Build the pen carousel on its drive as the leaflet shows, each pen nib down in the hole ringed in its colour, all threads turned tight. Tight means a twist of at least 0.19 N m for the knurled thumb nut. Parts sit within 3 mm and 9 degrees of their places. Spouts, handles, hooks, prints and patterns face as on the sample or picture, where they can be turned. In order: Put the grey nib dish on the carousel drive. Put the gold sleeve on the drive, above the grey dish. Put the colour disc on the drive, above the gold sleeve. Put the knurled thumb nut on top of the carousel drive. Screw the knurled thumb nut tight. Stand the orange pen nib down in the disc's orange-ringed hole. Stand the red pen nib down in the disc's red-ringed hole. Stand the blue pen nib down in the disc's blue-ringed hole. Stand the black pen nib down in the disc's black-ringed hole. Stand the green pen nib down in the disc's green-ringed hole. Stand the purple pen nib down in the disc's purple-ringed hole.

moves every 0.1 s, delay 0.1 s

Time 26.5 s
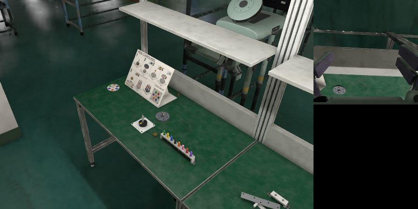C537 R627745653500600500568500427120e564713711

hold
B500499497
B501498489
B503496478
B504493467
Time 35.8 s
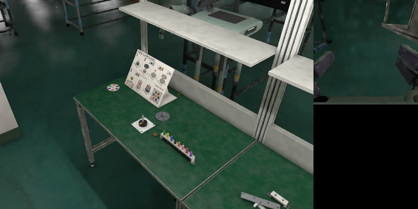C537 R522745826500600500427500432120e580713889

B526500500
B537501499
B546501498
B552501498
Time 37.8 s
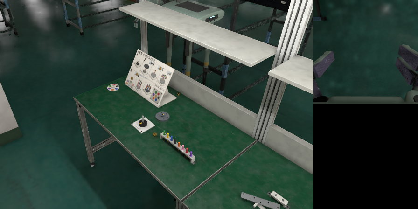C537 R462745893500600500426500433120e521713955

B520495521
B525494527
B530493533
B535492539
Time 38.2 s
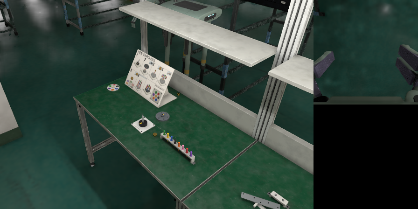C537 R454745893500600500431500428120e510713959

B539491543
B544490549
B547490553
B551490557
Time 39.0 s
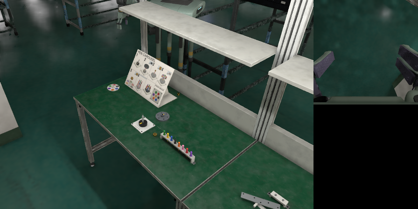C537 R415745886500600500458500409120e450713966

B566487574
B569487577
B571487579
B572486580
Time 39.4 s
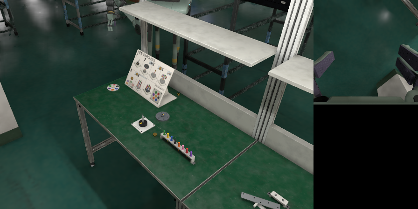C537 R391745874500600500480500402120e407713960

B572486581
B572486580
B573486581
B571487579
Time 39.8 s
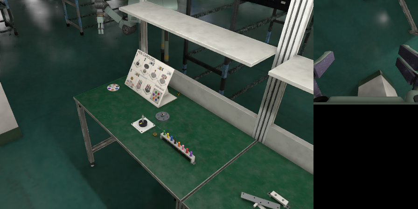C537 R369745855500600500505500400120e363713943

B570487578
B569487577
B566487574
B565487573
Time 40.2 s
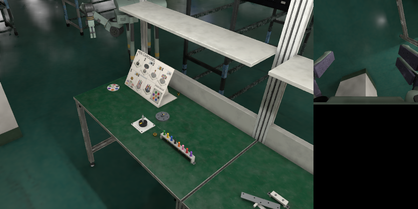C537 R352745832500600500528500404120e326713916

B562488569
B560488567
B556488563
B553489560
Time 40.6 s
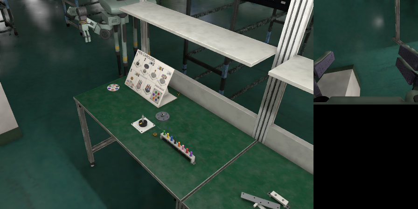C537 R343745809500600500548500412120e299713885

B550489556
B545490550
B540491545
B535492540
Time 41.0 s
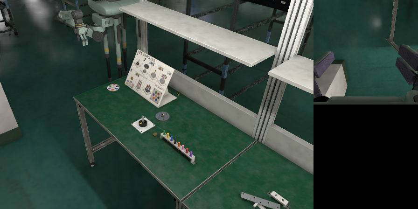C537 R339745790500600500561500421120e283713856

B530493534
B525494528
B519495522
B514496516
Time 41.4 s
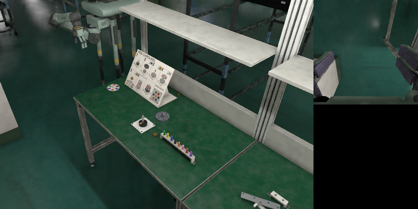C537 R338745778500600500569500428120e275713837

B509498510
B504499504
B503499502
B506499502
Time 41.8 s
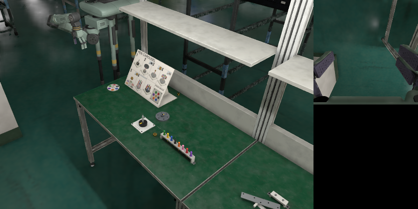C537 R338745775500600500571500429120e273713831

B511498504
B516497506
B521495508
B526494510
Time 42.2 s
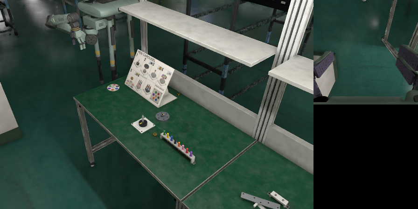C537 R335745772500600500572500430120e270713827

B531494512
B535493514
B538492515
B542492516
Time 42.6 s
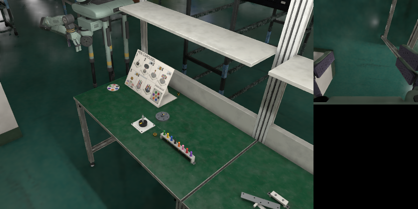C537 R328745761500600500574500433120e261713816

B546491517
B550490519
B554489521
B558489522
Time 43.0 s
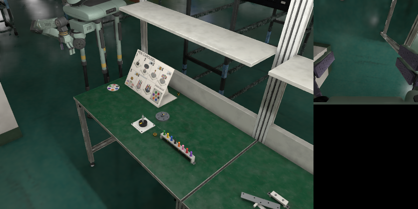C537 R317745746500600500578500437120e248713797

B560489523
B561488524
B565487525
B566487525
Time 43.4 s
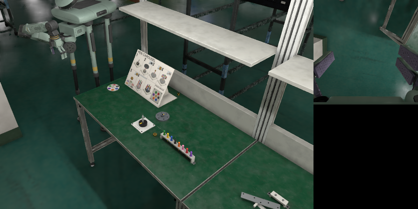C537 R305745726500600500582500443120e233713772

B568487526
B572487527
B572487528
B572487528
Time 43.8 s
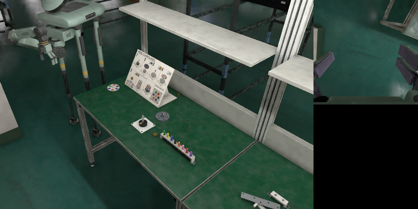C537 R293745701500600500587500450120e218713742

B572486528
B574486528
B573486528
B573486528
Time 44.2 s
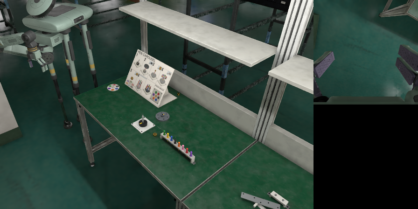C537 R283745675500600500591500458120e205713709

B573486528
B571487527
B570487527
B568487526
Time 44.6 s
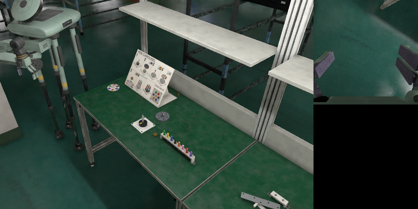C537 R275745648500600500594500465120e194713676

B567487525
B563488524
B561488524
B558489523
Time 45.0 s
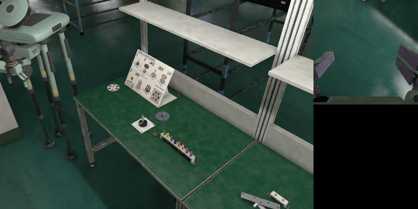C537 R270745623500600500596500473120e187713644

B555489521
B551490519
B547491518
B544491517
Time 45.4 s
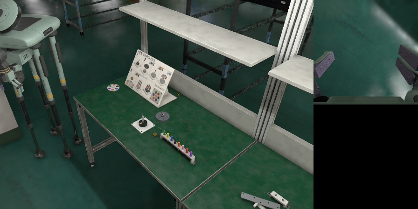C537 R268745603500600500598500479120e183713617

B540492515
B535493513
B530494512
B527494511
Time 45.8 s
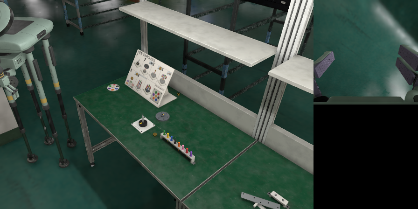C537 R266745588500600500599500483120e181713598

B522495508
B518496507
B512498505
B508499503
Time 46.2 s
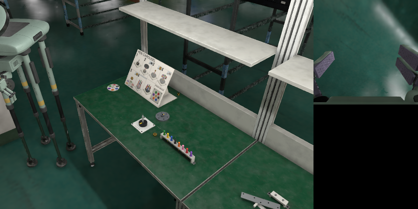C537 R266745580500600500599500486120e181713586

hold
B502499503
B505499507
B509499513
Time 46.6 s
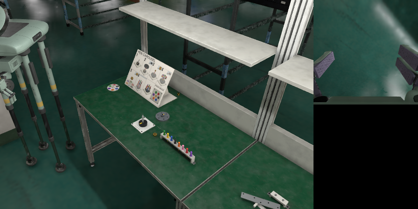C537 R267745578500600500599500486120e181713584

B513499518
B517498523
B521497529
B524497534
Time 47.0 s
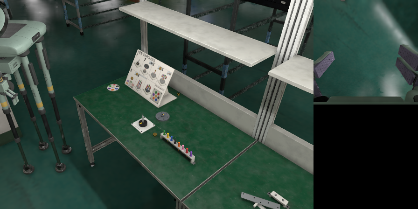C537 R272745574500600500600500492120e186713576

B527497538
B530498542
B533497547
B536497551
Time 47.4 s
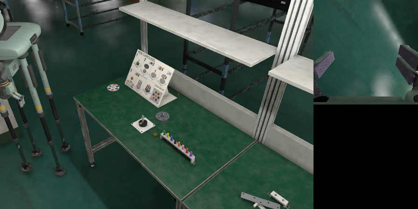C537 R285745567500600500600500505120e198713559

B539497555
B542497560
B545496564
B547496566
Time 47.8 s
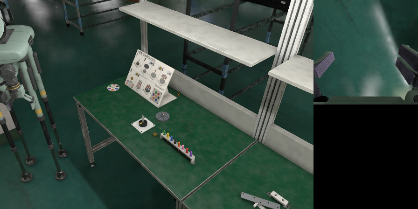C537 R304745559500600500598500522120e219713537

B549497569
B551497572
B553497575
B554496576
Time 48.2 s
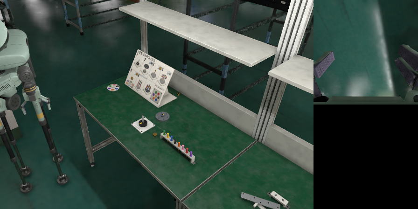C537 R329745554500600500591500542120e250713515

B556496579
B556497580
B557497581
B559497583
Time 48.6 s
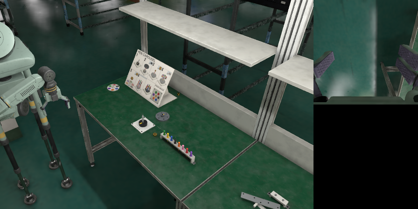C537 R358745556500600500578500563120e290713499

B559496583
B560496584
B559497583
B558497582
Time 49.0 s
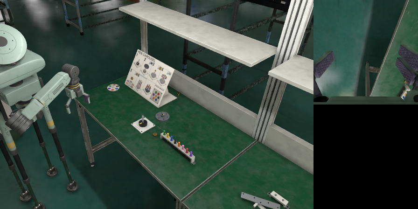C537 R387745564500600500559500580120e335713492

B557497580
B557496581
B556496580
B554497576
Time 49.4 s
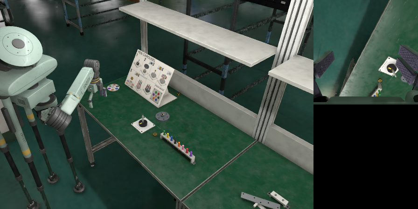C537 R412745580500600500538500593120e380713497

B553497575
B553497574
B551496571
B546496566
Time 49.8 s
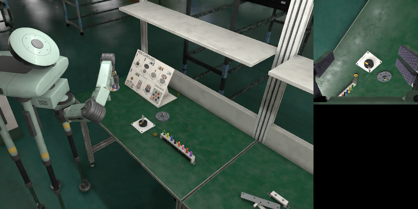C537 R432745599500600500516500599120e420713511

B545497564
B542497559
B540497556
B537497554
